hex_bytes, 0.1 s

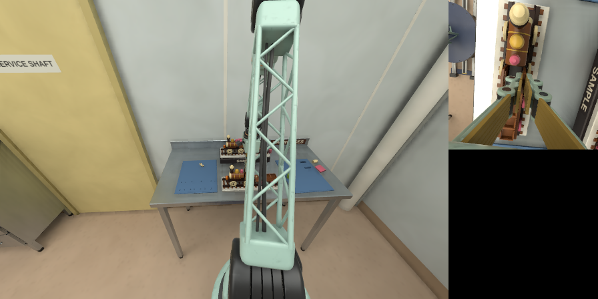R 154 661 744, 0 100 0, -6 0 100, 5. Base. Camera 1691, 0 57 82, 100 0 0

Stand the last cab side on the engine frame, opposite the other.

80080182B800800800FFF800800800
